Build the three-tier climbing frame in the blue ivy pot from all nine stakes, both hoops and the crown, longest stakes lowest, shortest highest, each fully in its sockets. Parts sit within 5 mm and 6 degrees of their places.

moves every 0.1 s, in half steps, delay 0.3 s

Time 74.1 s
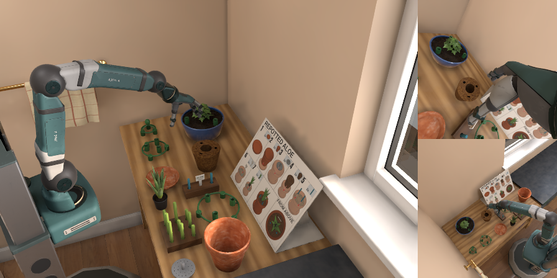C536 R465716586500600499582500557096t515488623i521606624m504606625e374636519

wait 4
Re503492502
hold
R500502500e505486503
Re505484503
Re507480504
Re507482504
Re507480504
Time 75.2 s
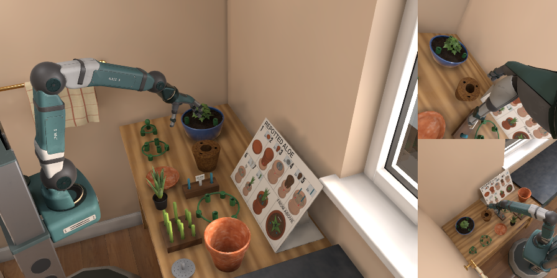C536 R465716586500600499582500557096t515488623i521606624m504606625e375634520

Re509478505
Re510476506
Re510474506
Re511472509
Re513470510
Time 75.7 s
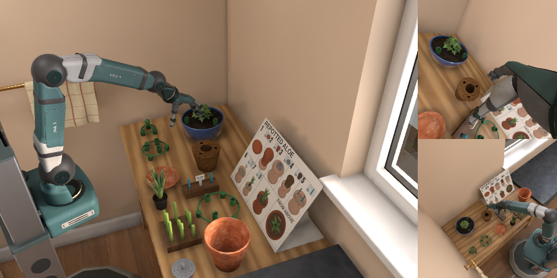C536 R465716586500600499582500557096t515488623i521606624m504606625e377628521

Re513470510
Re515470511
Re516468512
Re518466513
Re520466514
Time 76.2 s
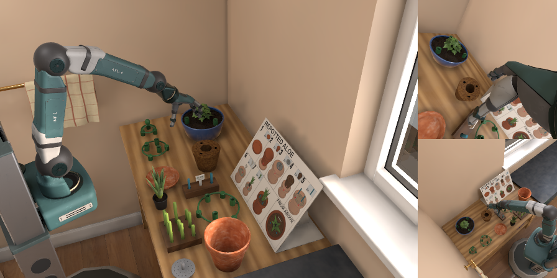C536 R465717586500600499582501557096t515488623i521606624m504606625e380621523

Re520466514
Re522466514
Re522466514
Re523468515
Re523468515
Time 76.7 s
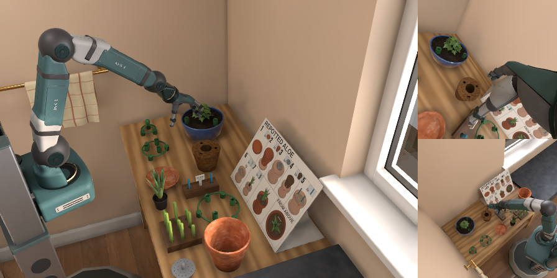C536 R465716586500600499582500557096t515488623i521606624m504606625e385612526

Re523468515
Re525470516
Re525470516
Re525472516
Re525474516
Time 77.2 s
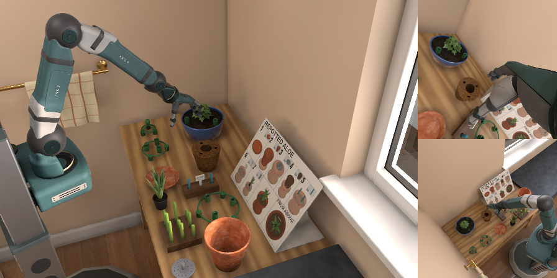C536 R465717586500600499582501557096t515488623i521606624m504606625e391603530

Re525474516
Re525474516
Re525476516
Re525478516
Re525478516
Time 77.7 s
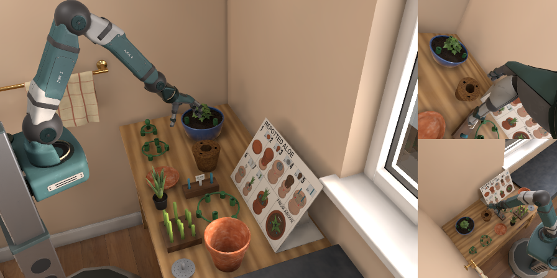C536 R465717586500600499582501557096t515488623i521606624m504606625e398596535

Re525480516
Re525480516
Re525480516
Re525482516
Re525484516
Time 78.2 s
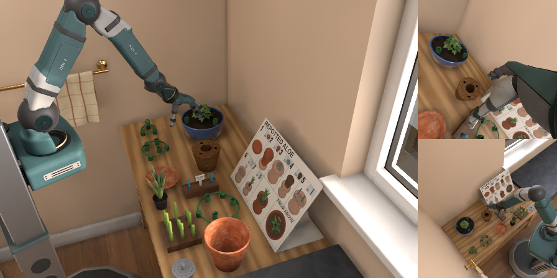C536 R465717586500600499582501557096t515488623i521606624m504606625e404590540

R500498500e523484515
Re523484515
Re523486515
Re523488515
Re523488515
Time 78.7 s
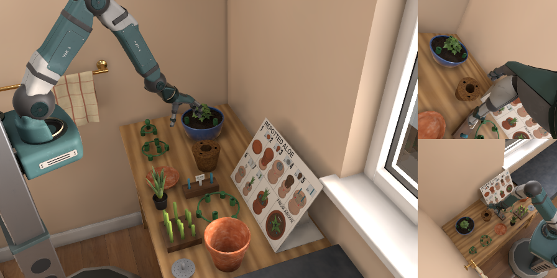C536 R465716586500600499582500557096t515488623i521606624m504606625e411585544

Re523488515
Re522490514
Re520490514
Re516492512
Re515494511
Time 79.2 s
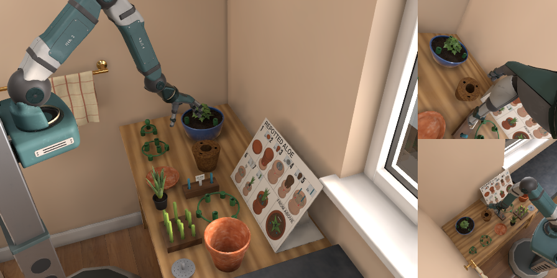C536 R465716586500600499582500557096t515488623i521606624m504606625e417581549

R500498500e514494508
Re512494507
Re510496506
Re509496505
Re507496504
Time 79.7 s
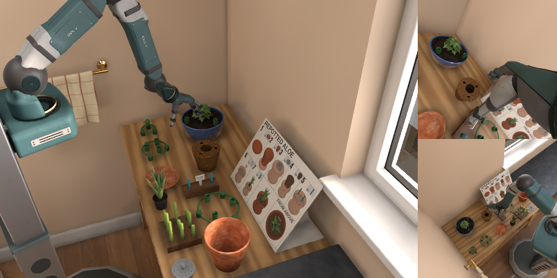C536 R465716586500600499582500557096t515488623i521606624m504606625e422579552

Re507496504
hold
Re505498503
hold
hold
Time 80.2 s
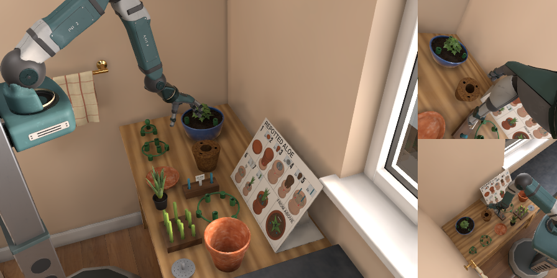C536 R465716586500600499582500557096t515488623i521606624m504606625e424579553

hold
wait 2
B501500502
B504500511
B510500526
B517501543
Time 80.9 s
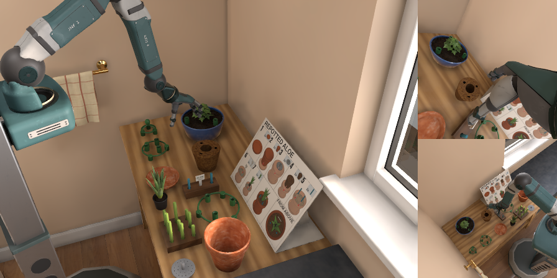C536 R465716586500600499582500557096t515488623i521606624m504606625e425578554

R501500503 B523501557
R499500504 B526501565
B527502567
B525502565
B522501555
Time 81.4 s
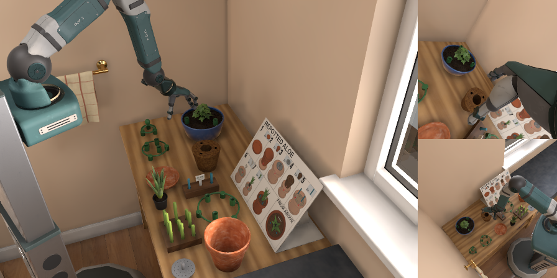C536 R460716603500600500575500566096t515488623i521606624m504606625e423578566

B517501542
R501498499 B511500527
R500498497
R502498496
hold
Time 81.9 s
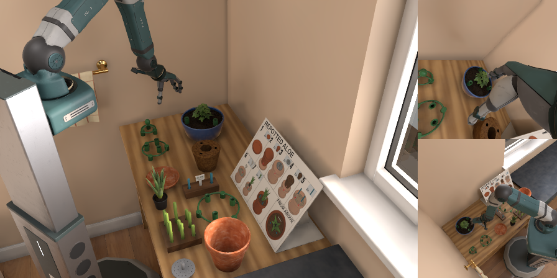C536 R445716633500600499559501581096t515488623i521606624m504606625e417578588

R500500500
hold
hold
hold
R502504469500504500500t500508501i500493501m500492500
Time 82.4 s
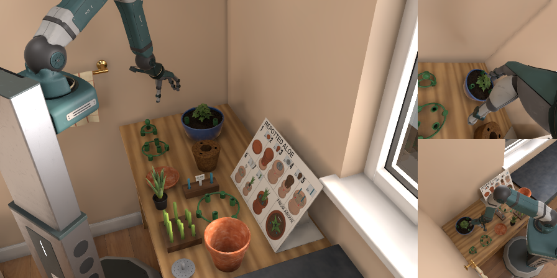C536 R444716634500600499557500582096t515488623i521606624m504606625e417578590

R503508439500510500500t500512501i500488501m500488500
R505512414500514500500t500512501i500486501m500488500
R507514397500518500500t500512500i500489500m500488500
R507514389500520500500t500512500i500489500m500488500
R509514387500522500500t500512500i500489500m500488500
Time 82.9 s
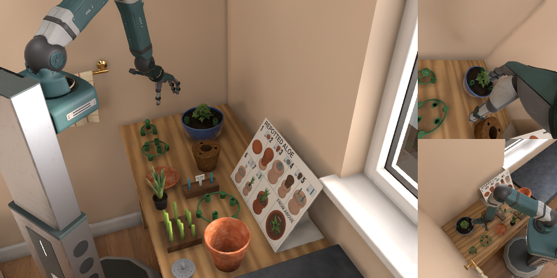C536 R444717628500600499560500580089t515495624i521598626m504600625e418578588

R509516387500524500500t500513500i500489500m500488500
R509516387498524501500t500511500i500489500m500488500
R509516387498526501500t500510500i500488500m500488500
R510516386500528500500t500509500i500489500m500489500
R509516384499532498500t500508500i500494500m500495500
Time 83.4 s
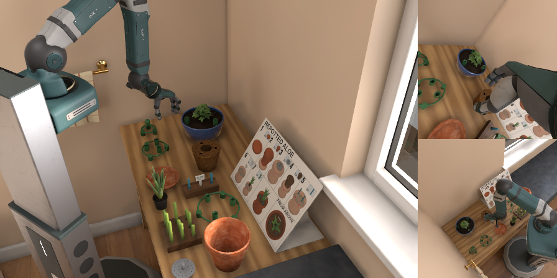C536 R446721600500600500574500567054t515512624i521581626m504581625e429580580

R509514384499532498500t500503500i500496500m500496500
R508514386500534500500t500503500
R508516386500538500500t500505499i500495499m500497499
R509516387500538500500t500501500i500499500m500499500
R510514389497538500500t500501500i500501500
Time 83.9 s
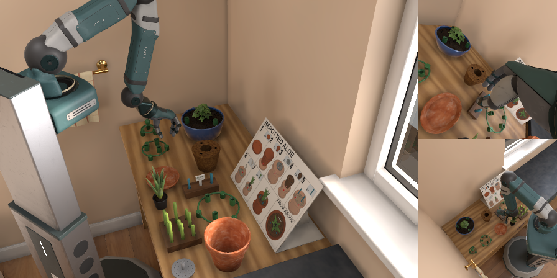C536 R448725571500600500589500545028t515525625i521567626m504568625e444587565

R509514390497538500500
R507514391499538498500
R507514391499538498500
R507514389498538501500
R507514389498538501500
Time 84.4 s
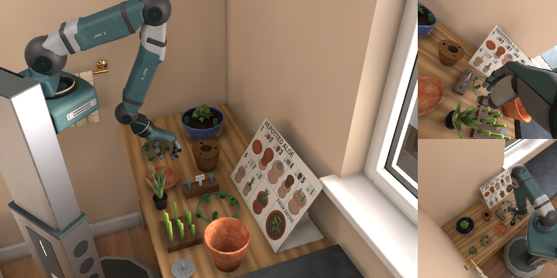C536 R450729542500600500599500511024t515527624i521566626m504566625e454594539

R506516387500538500500
R508516386499538498500
R506520387499536498500
R505538395498530501500
R504556412498524501500
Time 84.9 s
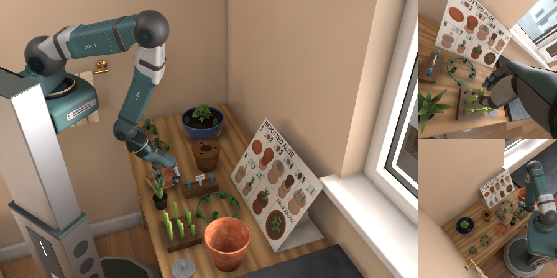C536 R452733514500600501597500476024t515528624i521566626m504566625e454597510

R500562445499514498500
R499556474499506498500
R499532490
R499510496
R499500498500500500500
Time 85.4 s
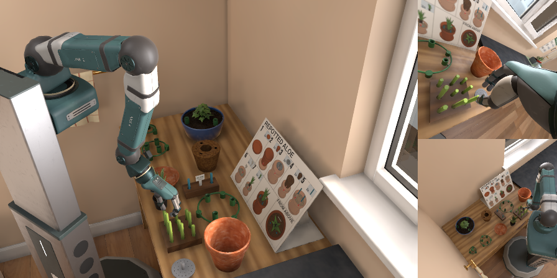C536 R454744491500600500588500453024t515528624i521566626m504566625e448606490

hold
hold
R502516499t500505500i500494500m500495500
R500532497
R499536498t500505500i500494500m500495500
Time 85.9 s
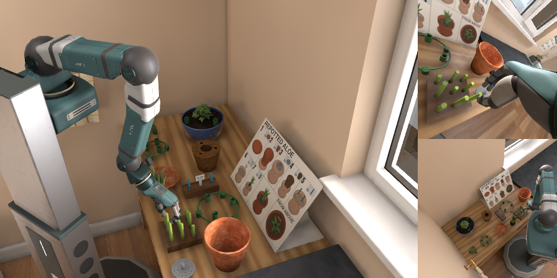C536 R453748490500600500588500452024t515528624i521566626m504566625e448611489

R500532500t500505500i500494500m500494500
R500520500t500504500i500494500m500495500
Rt500504500i500494500m500494500
Rt500505500i500493500m500494500
Rt500501499i500496499m500499499
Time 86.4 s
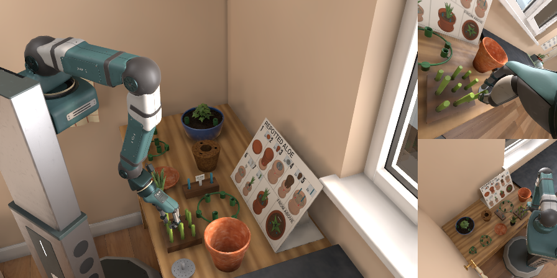C536 R454756490500600500588500452010t515534624i521559626m504559626e449618488

Rt500503499i500498499
R500496500i500499498
R500472500i500502499m500499499
R500442500t500505499i500501499m500496499
R500414500
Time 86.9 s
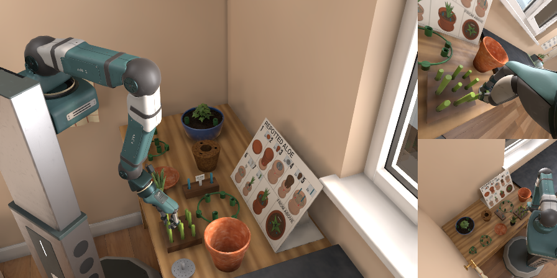C536 R454756490500600500588500452004t515535625i521551626m504557625e449619488

R498398501
R501394510500498500500
R503396521500492500500
R508408546500484500500
R513424571500478500500
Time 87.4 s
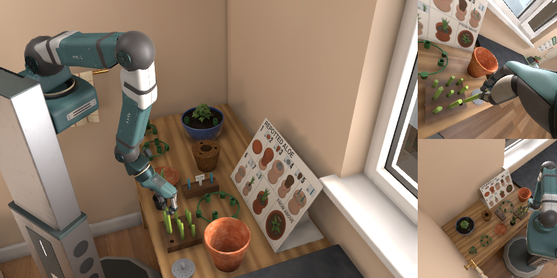C536 R454736490500600500588500452003t516536625i521553625m504557626e447601490

R515450592500470500500
R516474605500466500500
R518488611501464502500
R519494615501462502500
R518496616500462500500
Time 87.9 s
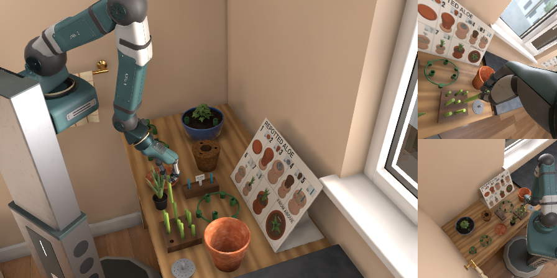C536 R456716507501600499595499470003t516536625i521553625m504556626e443578504

R519496618502462499500
R519496618502462499500
R518496616500464500500
R516496618500464500500
R518494619502466499500
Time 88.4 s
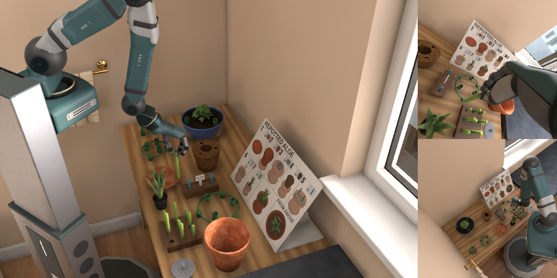C536 R460715535501600499600500504003t516536625i521553625m504556626e446575529

R518494619502468499500
R516496618501470502500
R515496616501472502500
R515496616502474499500
R518496616502476499500
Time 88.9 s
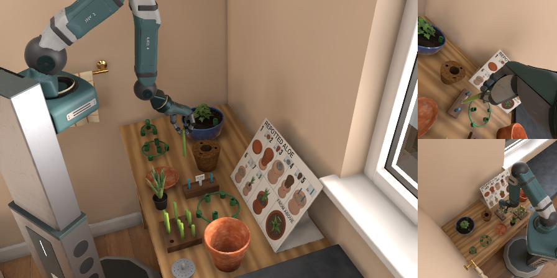C536 R465713565501600499594500535003t516536625i521553625m504556626e441572551

R516496618500476500500
R515494616500478500500
R514494615502480499500
R515494613502482499500
R515494613500482500500
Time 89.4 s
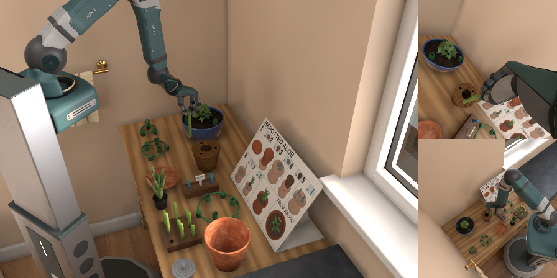C536 R469712595501600499583500556003t516536625i521553625m504556626e434572566

R515494613500484500500
R514494612502484499500
R514494612502486499500
R514494612502488499500
R515494610502488499500
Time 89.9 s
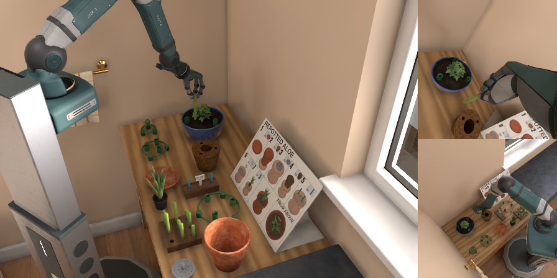C536 R473711624501600499573500569003t516536625i521553625m504556626e429576578

R515494610502488499500
R515496610502488499500
R515498610502490499500
R516510608502490499500
R515528600502492499500
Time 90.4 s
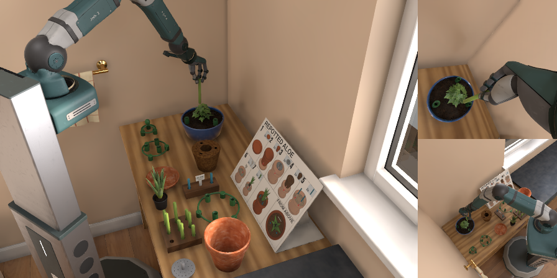C536 R478709654502600499564500577003t516536625i521553625m504556626e426586588

R511558580502494499500
R508580556502496499500
R505580530
R502564512
R500536500
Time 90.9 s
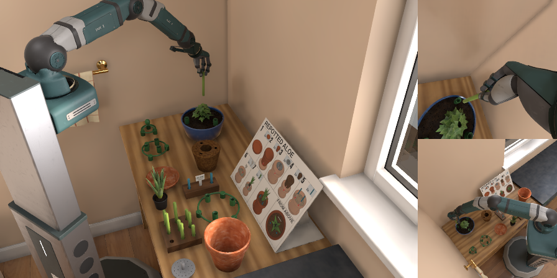C536 R481718679502600499558500582003t516536625i521553625m504556626e424608597

R502512499502500499500
hold
hold
R499500498
hold
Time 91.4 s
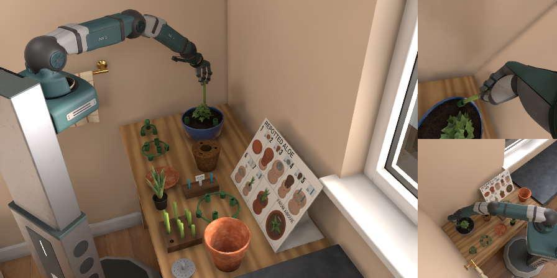C536 R481729682502600500557499582003t516536625i521553625m504556626e424625598

R500500500
hold
hold
R497504500500498497500
R496508501499494496500
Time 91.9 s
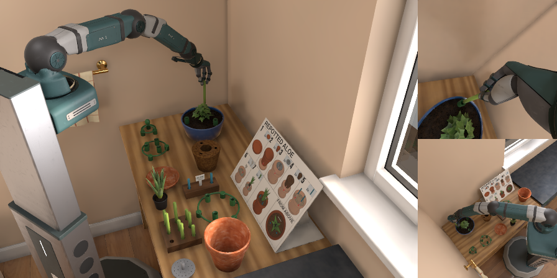C536 R481729682502600500557499582003t516536625i521553625m504556626e424625598

R496510501499494496500
R498512501499494496500
R499518498
R499524498
R500530500
